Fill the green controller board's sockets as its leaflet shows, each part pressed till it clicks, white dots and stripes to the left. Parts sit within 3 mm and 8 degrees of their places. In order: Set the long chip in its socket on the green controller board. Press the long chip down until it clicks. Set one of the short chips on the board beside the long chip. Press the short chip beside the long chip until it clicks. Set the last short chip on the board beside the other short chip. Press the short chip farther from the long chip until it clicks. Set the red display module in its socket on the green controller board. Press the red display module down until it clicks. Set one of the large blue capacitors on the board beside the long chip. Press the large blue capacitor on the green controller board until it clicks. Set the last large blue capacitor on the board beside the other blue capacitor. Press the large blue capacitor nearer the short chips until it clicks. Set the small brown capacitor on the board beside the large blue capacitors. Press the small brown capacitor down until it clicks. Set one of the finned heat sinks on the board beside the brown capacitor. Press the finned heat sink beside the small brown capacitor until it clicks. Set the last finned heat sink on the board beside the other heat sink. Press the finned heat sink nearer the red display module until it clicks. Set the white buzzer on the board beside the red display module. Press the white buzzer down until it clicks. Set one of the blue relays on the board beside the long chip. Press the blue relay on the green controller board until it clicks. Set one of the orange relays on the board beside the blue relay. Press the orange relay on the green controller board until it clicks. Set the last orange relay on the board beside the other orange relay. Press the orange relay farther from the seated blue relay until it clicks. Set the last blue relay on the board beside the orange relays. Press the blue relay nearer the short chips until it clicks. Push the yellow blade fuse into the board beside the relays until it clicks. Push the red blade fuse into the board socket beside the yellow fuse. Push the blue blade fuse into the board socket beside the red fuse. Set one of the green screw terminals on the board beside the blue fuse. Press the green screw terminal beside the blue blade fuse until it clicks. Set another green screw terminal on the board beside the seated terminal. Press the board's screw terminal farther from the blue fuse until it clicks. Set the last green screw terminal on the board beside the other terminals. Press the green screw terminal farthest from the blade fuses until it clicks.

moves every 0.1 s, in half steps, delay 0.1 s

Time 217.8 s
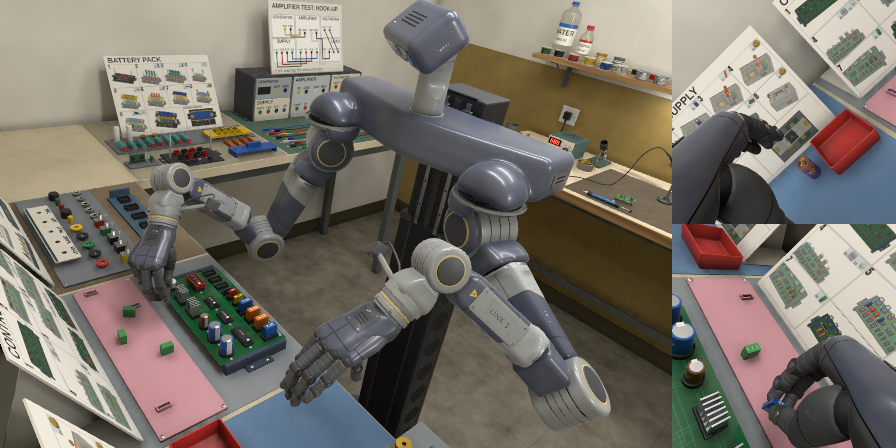C528 R437667462514598489472493404000t515541623i524554625m506554624r490543556l478542551e481669528 L516638386483598490586520547096t515512623i521394624m504394625r487393622l472396602e611638391

R528492520500540508500
R516496512503524507500
R510498508503518505500e527506489
R513496507503518505500e534508475
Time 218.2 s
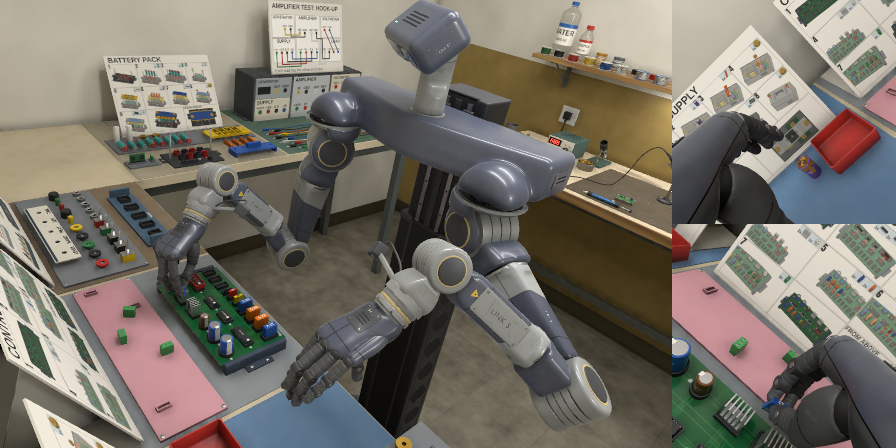C528 R443665466504599484443489418000t515541623i524554625m506554624r490543556l478542551e495674529 L516638386483598490586520547096t515512623i521394624m504394625r487393622l472396602e611638391

R512498509503516505500e536506473
R509500508e524504485
hold
R499500504500502500500
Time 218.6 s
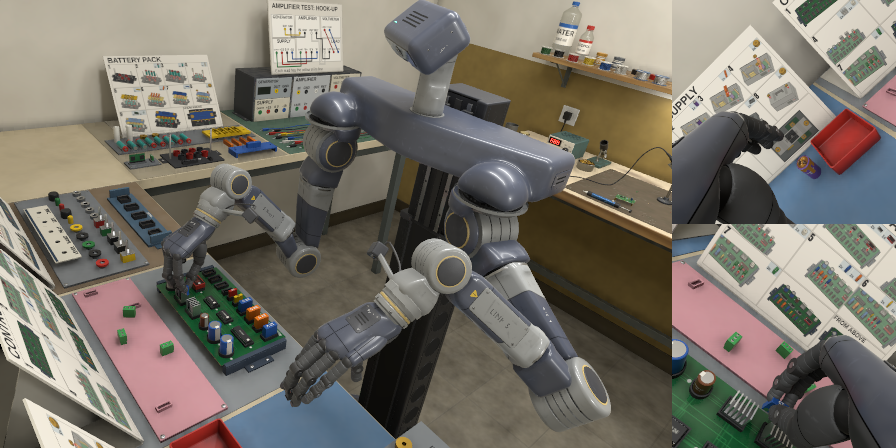C528 R445665468499599486434489426000t515541623i524554625m506554624r490543556l478542551e502675525 L516638386483598490586520547096t515512623i521394624m504394625r487393622l472396602e611638391

hold
hold
R502498500500496500500t506544470i494474485
R502492500500486500500
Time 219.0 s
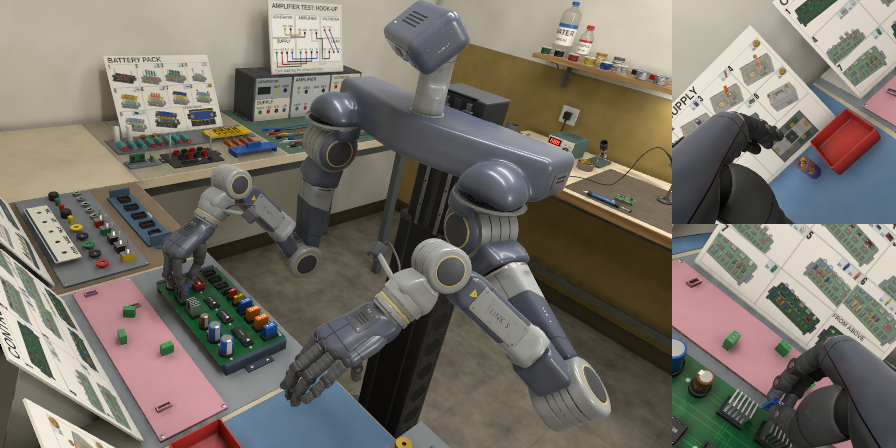C528 R445665468499599486433489426000t515541623i524554625m506554624r490543556l478542551e502675525 L516638386483598490586520547096t515512623i521394624m504394625r487393622l472396602e611638391

R500488502502476498500
R498486502504466499500
R498484500504460499500
R498484500505456497500
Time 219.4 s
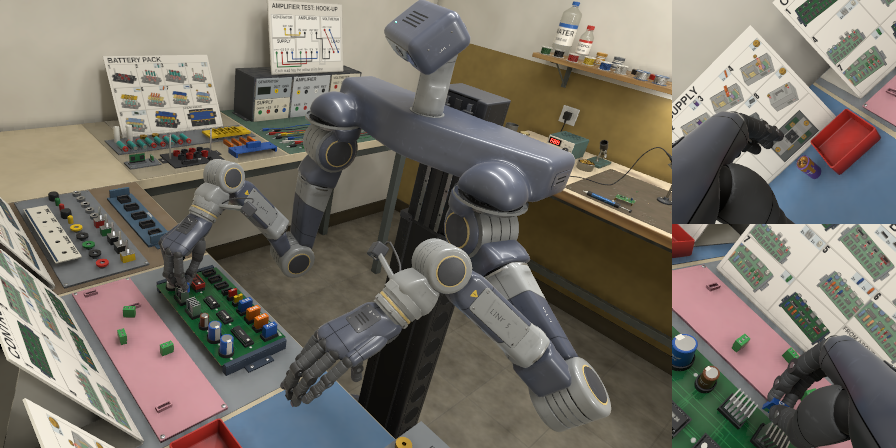C528 R445663468502599488447491416000t515541623i523554625m506554624r490543556l478542551e496674522 L516638386483598490586520547096t515512623i521394624m504394625r487393622l472396602e611638391

R498488500507452497500
R498490500506446499500
R500494498506442501500
R500496498506442501500e445476511
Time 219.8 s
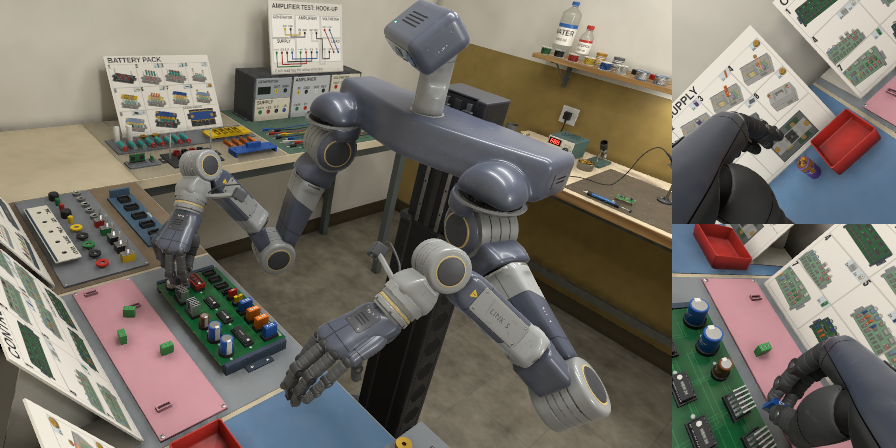C528 R444661467506600494480496402000t515541623i523554625m506554624r490543556l478542551e485670519 L516638386483598490586520547096t515512623i521394624m504394625r487393622l472396602e611638391

R502498500504442501500e439472528
R502500502503440503500e436468540
R503500503503436503500e436462542
R503498503502436502500e437454538
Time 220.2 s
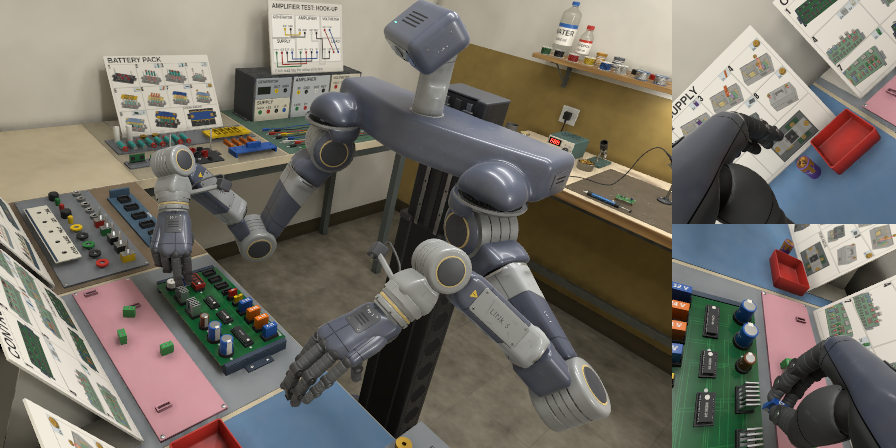C528 R445660467506600500520499402000t515541623i523554625m506554624r490543556l478542551e472664524 L516638386483598490586520547096t515512623i521394624m504394625r487393622l472396602e611638391

R503498503500436500500e438450532
R505498503500436500500e441446526
R507496504498436502500e444442521
R507496504498436500500e448436515
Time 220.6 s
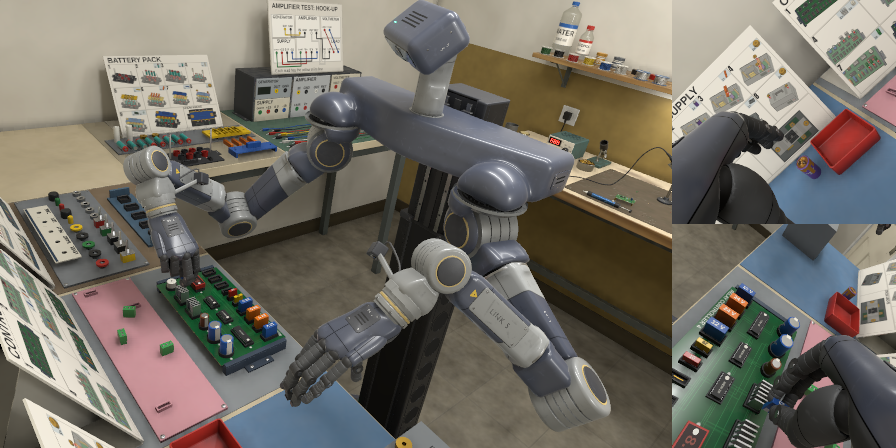C528 R445660467503600504564501423000t515541623i523554625m506554624r490543556l478542551e458653531 L516638386483598490586520547096t515512623i521394624m504394625r487393622l472396602e611638391

R505498503498436500500e449432510
R505500503497434497500e450426504
R507500504497434495500e454422496
R507498504497436495500e458416487
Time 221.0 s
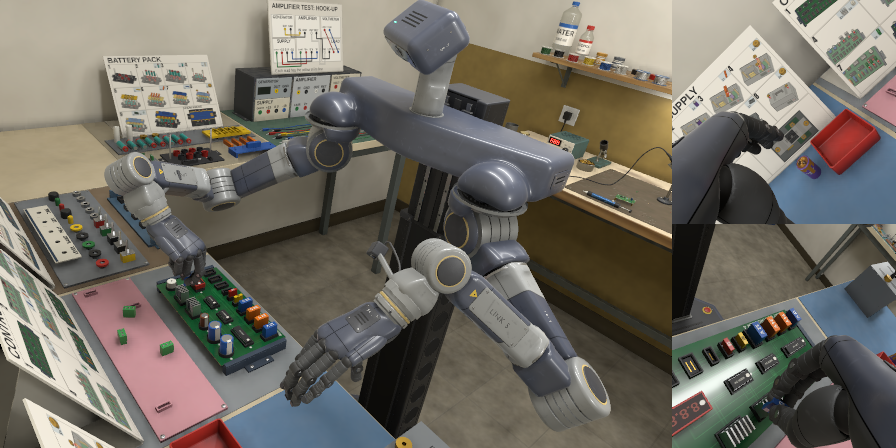C528 R446660468501600504595500469000t515541623i523554625m506554624r490543556l478542551e447639534 L516638386483598490586520547096t515512623i521394624m504394625r487393622l472396602e611638391

R506496501499436496500e464410478
R506496501499436494500e468404467
R508496502500436492500e475398456
R508498502502436490500e485400446
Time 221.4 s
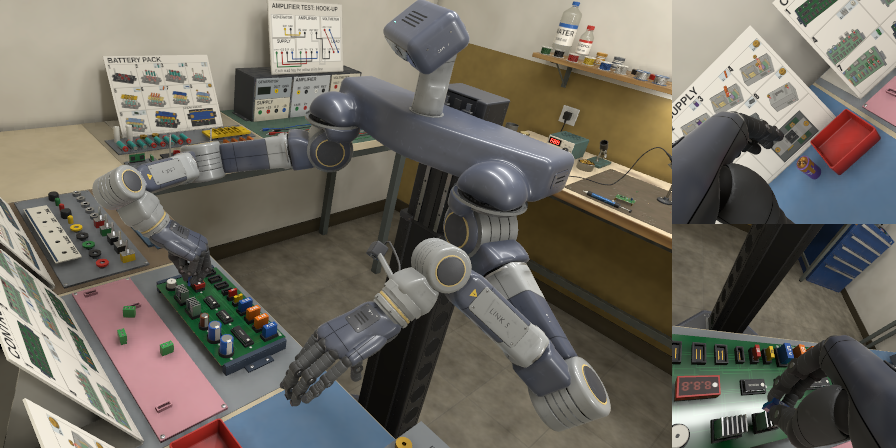C528 R447660468503600504598496517000t515541623i523554625m506554624r490543556l478542551e439619529 L516638386483598490586520547096t515512623i521394624m504394625r487393622l472396602e611638391

R508498502504434493500e495406436
R510498502506434493500e506416432
R511500504506436493500e514422433
R513502507505436495500e517442438
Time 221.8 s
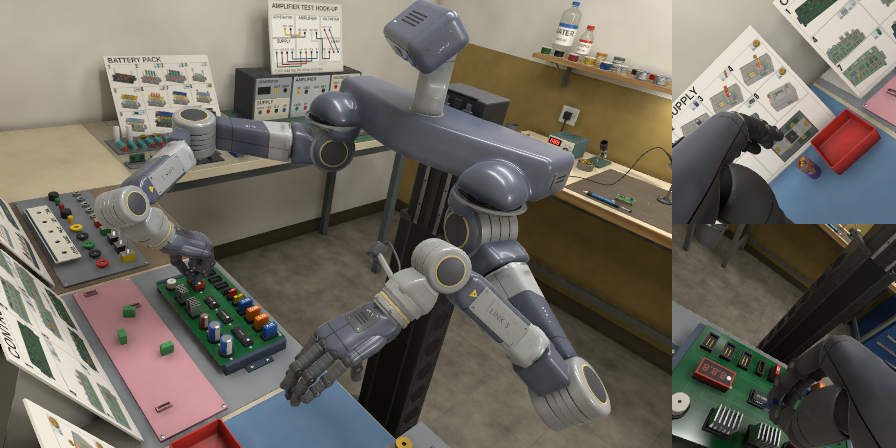C528 R449659468506599510578489562000t515541623i523554625m506554624r490543556l478542551e438598517 L516638386483598490586520547096t515512623i521394624m504394625r487393622l472396602e611638391

R514504509505434497500e520452445
R517508514504434499500e525444450
R521512517502436498500e528442457
R524512521502436498500t507543471m498476484e523456470
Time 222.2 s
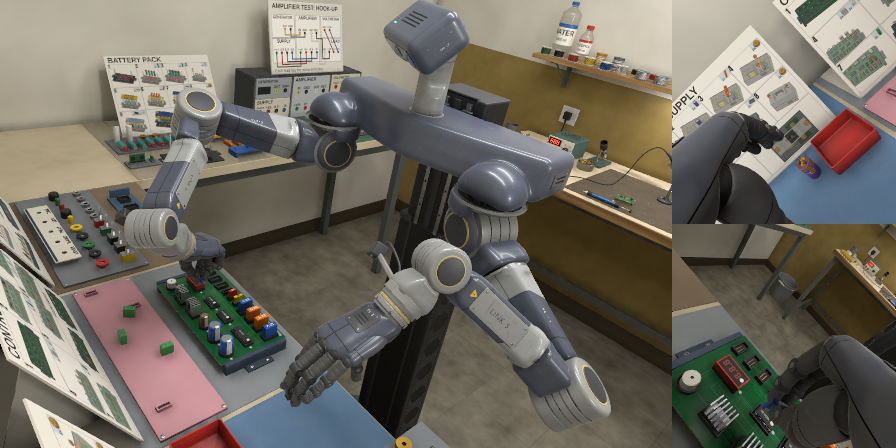C528 R452661470502599516539484591000t515541623i523554625m506554624r490543556l478542551e442585505 L516638386483598490586520547096t515512623i521394624m504394625r487393622l472396602e611638391

R524510523500438500500
R523510525498442500500
R523510525498444500500
R522512523498448500500
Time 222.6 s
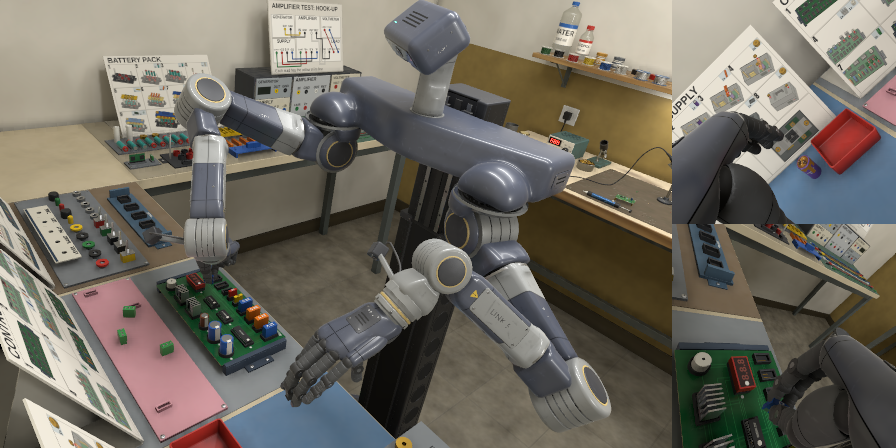C528 R456663475495599516494484599000t515541623i523554625m506554624r490543556l478542551e446578501 L516638386483598490586520547096t515512623i521394624m504394625r487393622l472396602e611638391

R522514523496452499500
R523512525496454499500
R523512527498456498500
R520512523498462498500e495508503
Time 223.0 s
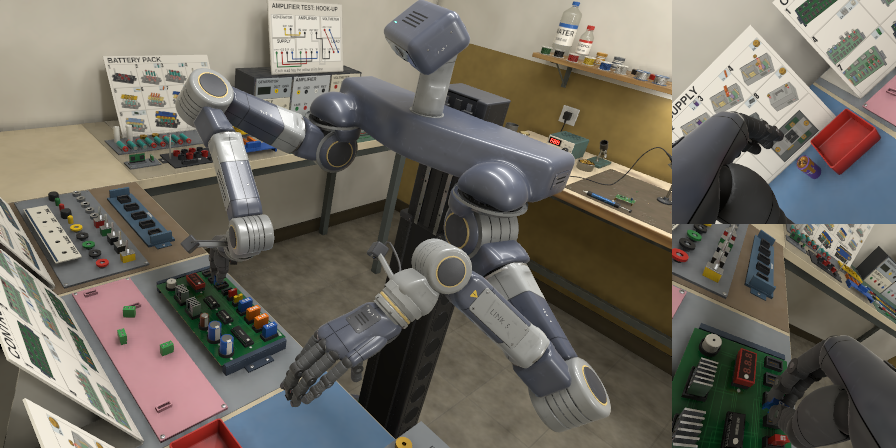C528 R461666479491599511457486589000t515541623i523554625m506554624r490543556l478542551e446575502 L516638386483598490586520547096t515512623i521394624m504394625r487393622l472396602e611638391

R515514517498468498500e493512505
R510514512498476500500
R506512509498484500500
R503512505
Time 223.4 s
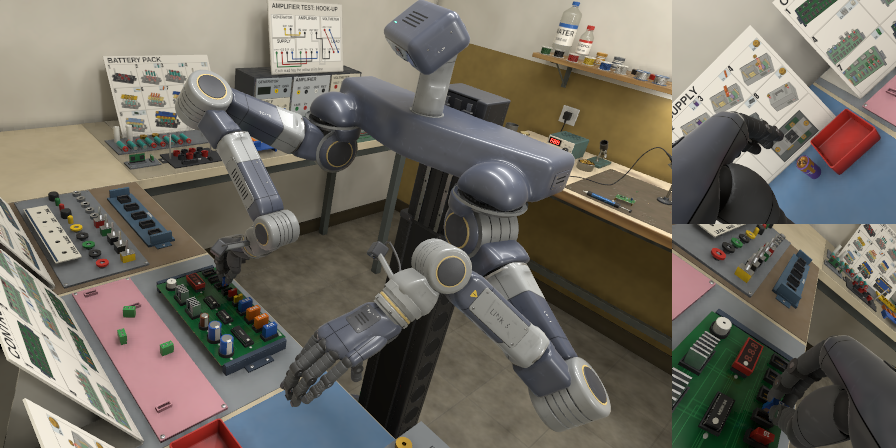C528 R464669483490599507436488576000t515541623i523554625m506554624r490543556l478542551e446577502 L516638386483598490586520547096t515512623i521394624m504394625r487393622l472396602e611638391

R501514504500498500500
hold
hold
hold
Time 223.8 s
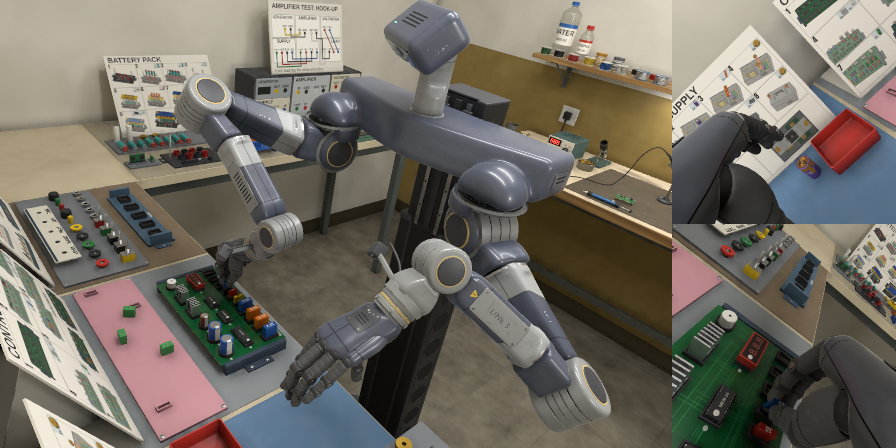C528 R465672483490599506433489574000t515541623i523554625m506554624r490543556l478542551e446578501 L516638386483598490586520547096t515512623i521394624m504394625r487393622l472396602e611638391

R500502500501502496500
R500504500501504494500
R500504502
R498504502500502500500
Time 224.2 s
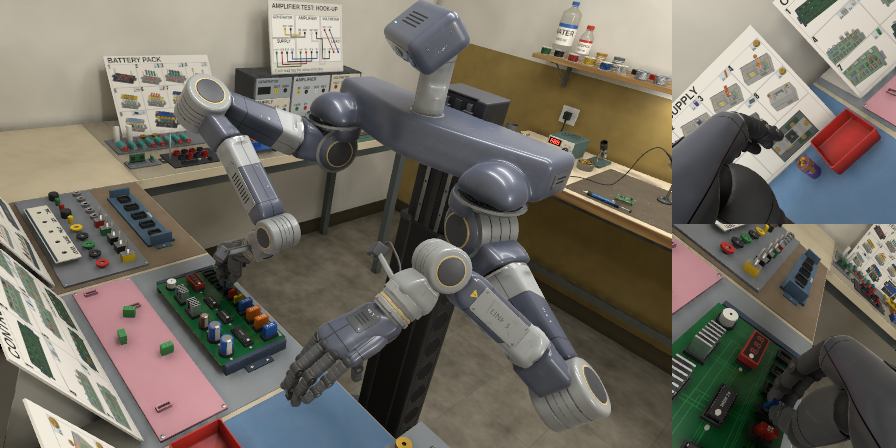C528 R465672483492599507434489575000t515541623i523554625m506554624r490543556l478542551e445579502 L516638386483598490586520547096t515512623i521394624m504394625r487393622l472396602e611638391

R502502502
R505502503
R502504502
R500506500
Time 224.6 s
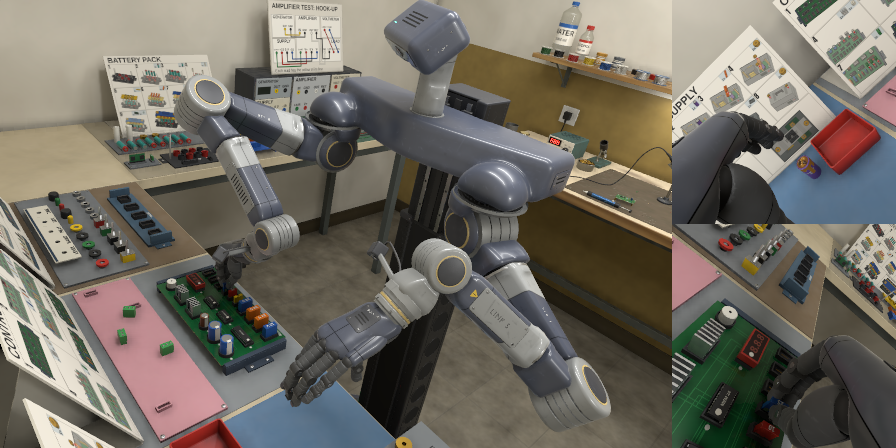C528 R465673483492599507435489575000t515541623i523554625m506554624r490543556l478542551e445579501 L516638386483598490586520547096t515512623i521394624m504394625r487393622l472396602e611638391

R500508500
R500508500
R500508500
hold
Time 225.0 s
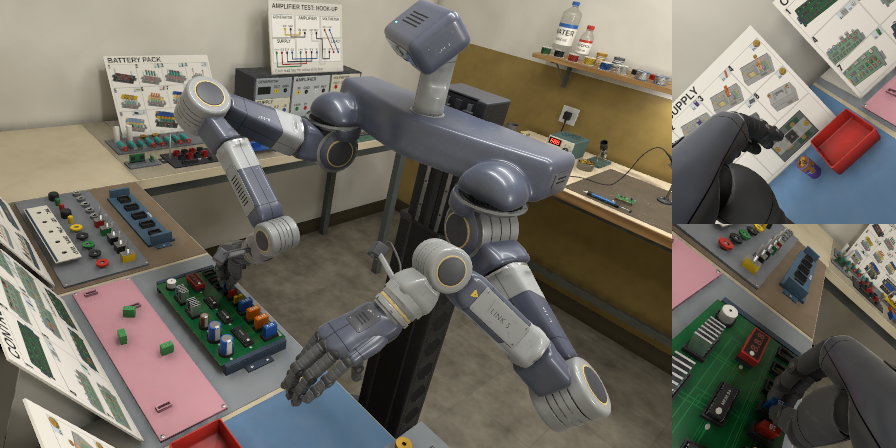C528 R465673483492599508435489575000t515541623i523554625m506554624r490543556l478542551e445580501 L516638386483598490586520547096t515512623i521394624m504394625r487393622l472396602e611638391

hold
R500512502
R500518502
R500522502t506542472
R500528502t508545468i495475486m498477485
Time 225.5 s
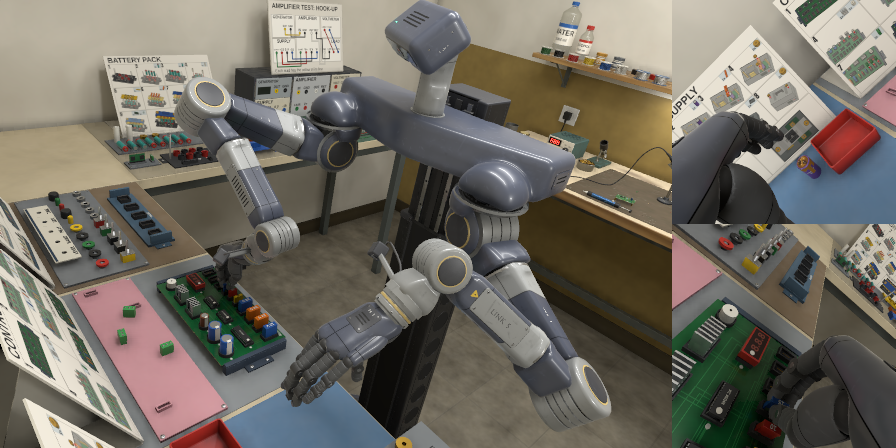C528 R465674483492599508435489575000t515541623i523554625m506554624r490543556l478542551e445580501 L516638386483598490586520547096t515512623i521394624m504394625r487393622l472396602e611638391

R500528502
R500526502
R500518502
R500510502
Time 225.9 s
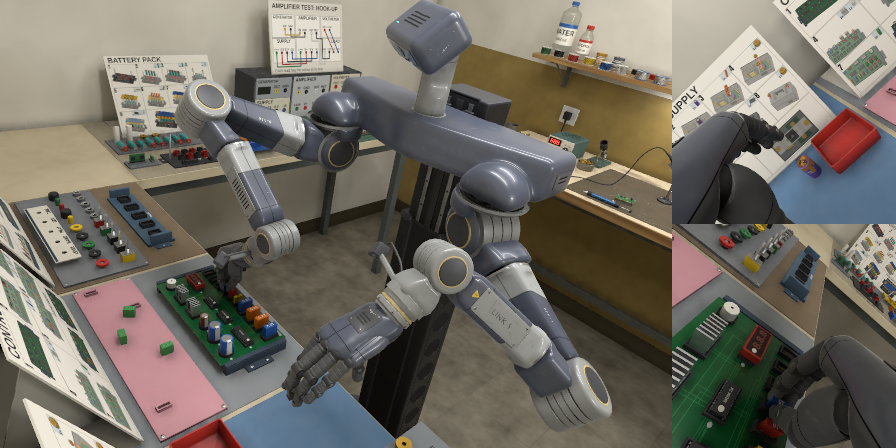C528 R465675483491599508435488575000t515542623i523554625m506554624r490543556l478542551e445581500 L517638386483598490586520547096t515512623i521394624m504394625r487393622l472396602e611638391

R500504500
R498498500
R498494500
R500492500
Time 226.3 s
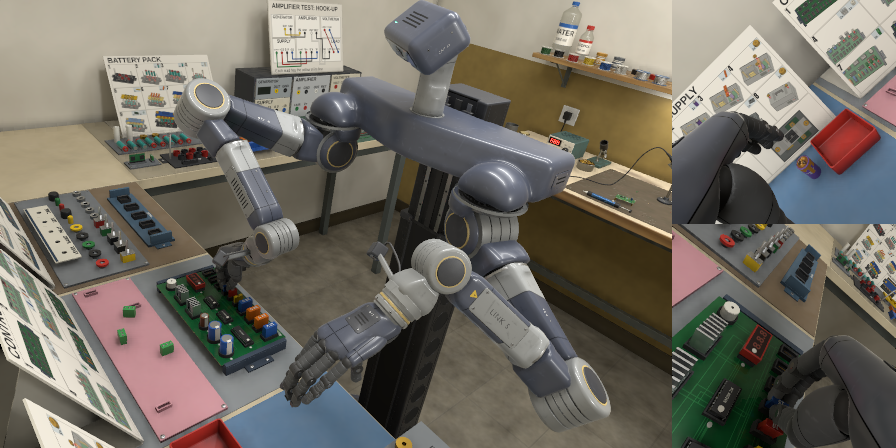C528 R465675483492599508435489575000t515541623i523554625m506555624r490543556l478542551e445581501 L516638386483598491586519547096t515512623i521394624m504394625r487393622l472396602e611638391

hold
hold
R498494502t503526487i498487494m499487493
R498496502t500499500i500499500m500499500
R497494503t500499500i500502500m500501500
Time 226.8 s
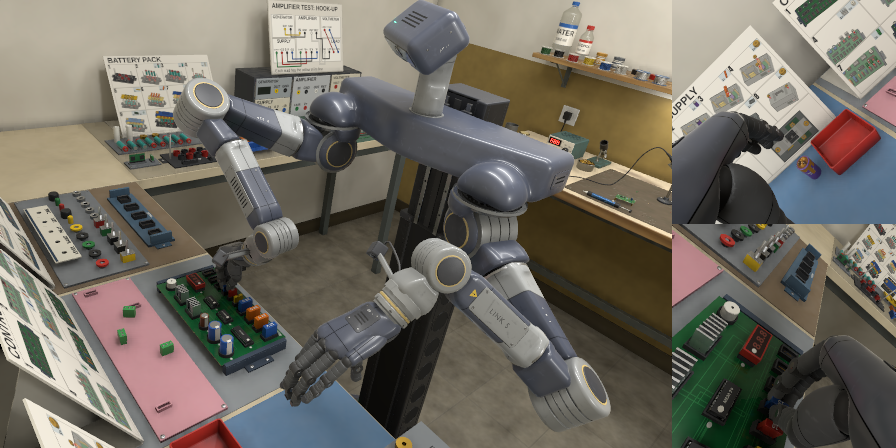C528 R465674483493599507435490575000t515541623i523555625m506555625r490543556l478542551e445580501 L516638386483598490586520547096t515512623i521394624m504394625r487393622l472396602e611638391

R495490505t500498500i499503500m500503500
R495486505t500498499i499504499m500504499
R497480505i500503500
R501476506t501501499i500501500
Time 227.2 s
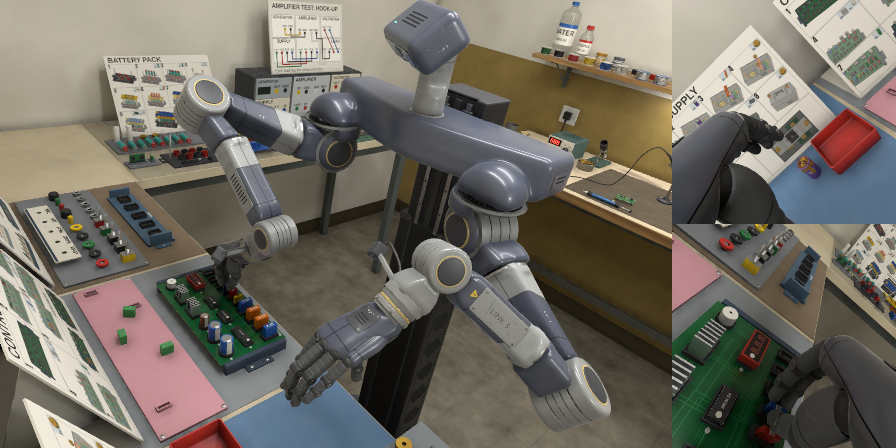C528 R464673484492599507435490575007t515535624i523558625m506557625r490543556l478542551e445579502 L516638385483598490586520547096t515512623i521394624m504394625r487393622l472396602e611638391

R501476504
R502486502t500499501m500500501r500499502l500499501
Rt500498501i501501500m500501501r500498506l501498505
Rt500498501r500498504l500499504
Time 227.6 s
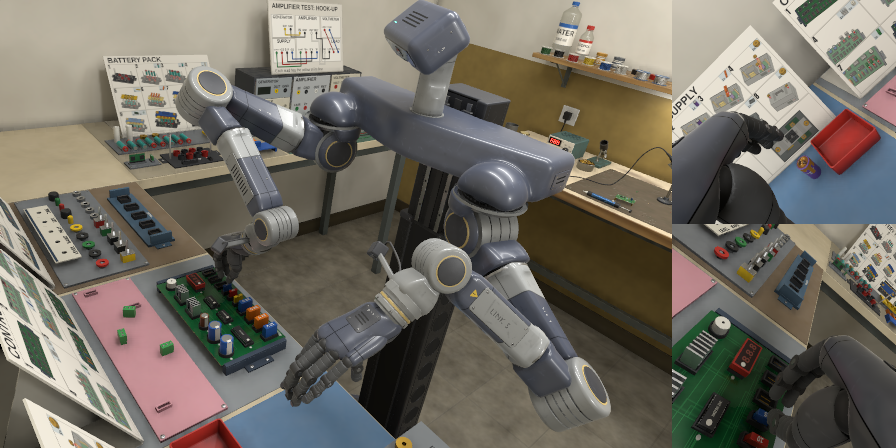C528 R464668484492599507435489575008t515536623i523559625m506559624r490543556l478541551e445575504 L516638386483598490586520547096t515512623i521394624m504394625r487393622l472396602e611638391

Rr500499507l500499503
Rt500499501i500501501r500500502l500500502
R502498502t500494501i500507502m500497498l501499502
Rt499481503i498522504m499487485l501500502
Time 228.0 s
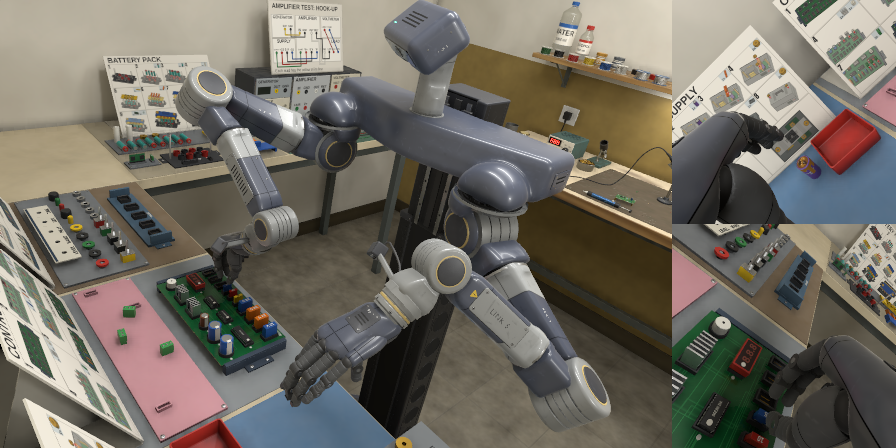C528 R464668484492599507435489575011t515534624i524560625m506560625r490541563l478540556e445576504 L516638386483598490586520547096t515512623i521394624m504394625r487393622l472396602e611638391

Rt500466501i497535501m499482467r500499501
R500500502t500461498i493537497m500489458r500499503l500500502
Rt501471496i494525495m501498467r500499503
Ri495512496m501501482
